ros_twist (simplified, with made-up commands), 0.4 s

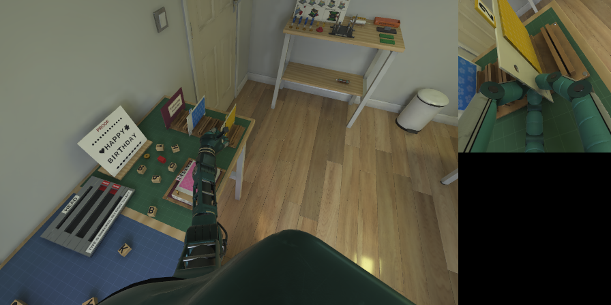R 492 -523 60, 27 -82 -50, -56 29 -78, 0, tips 0 -5 152, 8 5 151, -5 3 151. Base. Head -52 52. Camera 77 -59 737, 39 -49 -78, -78 -62 0

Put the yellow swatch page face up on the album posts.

twist: {linear: {x: -0.017, y: 0.056, z: 0.058}, angular: {x: 0.00, y: 0.00, z: 0.00}}
gripper: {position: 0.044}
thumb: {thumb_x: 0.000, thumb_y: 0.000, thumb_z: 0.000}
index: {index_x: 0.000, index_y: 0.000, index_z: 0.000}
middle: {middle_x: 0.000, middle_y: 0.000, middle_z: 0.000}
cmd_vel: {linear: {x: 0.000, y: 0.000}, angular: {z: 0.000}}
head: {pan: 0.00, tilt: 0.00}
